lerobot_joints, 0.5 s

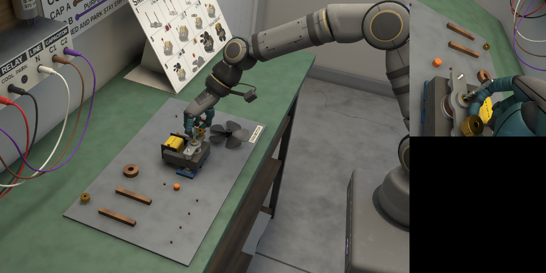R joints 42 33 31 93 23 39 -73, 551 -55 935, 0 0 -100, 77 64 0, 2, tips 5 28 91, 23 49 92, 5 37 59. Torso joints 531. Base. Camera 339 749 1608, 18 -75 -63, -96 -26 3
{"j1.pos": 41.7, "j2.pos": 33.4, "j3.pos": 31.0, "j4.pos": 92.8, "j5.pos": 22.9, "j6.pos": 39.2, "j7.pos": -73.2, "grip.pos": 3, "thumb_x.pos": 4.7, "thumb_y.pos": 28.0, "thumb_z.pos": 91.1, "index_x.pos": 23.1, "index_y.pos": 48.5, "index_z.pos": 92.1, "middle_x.pos": 5.3, "middle_y.pos": 37.3, "middle_z.pos": 59.5, "t1.pos": 530.7, "forward.pos": 0.0, "left.pos": 0.0, "turn_left.pos": 0.0}

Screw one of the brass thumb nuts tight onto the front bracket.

{"j1.pos": 41.7, "j2.pos": 33.4, "j3.pos": 31.1, "j4.pos": 92.9, "j5.pos": 22.9, "j6.pos": 39.2, "j7.pos": -73.2, "grip.pos": 0, "thumb_x.pos": 15.0, "thumb_y.pos": 31.0, "thumb_z.pos": 88.2, "index_x.pos": 16.8, "index_y.pos": 45.7, "index_z.pos": 89.2, "middle_x.pos": 5.3, "middle_y.pos": 37.3, "middle_z.pos": 59.6, "t1.pos": 530.7, "forward.pos": 0.1, "left.pos": 0.1, "turn_left.pos": 0.0}
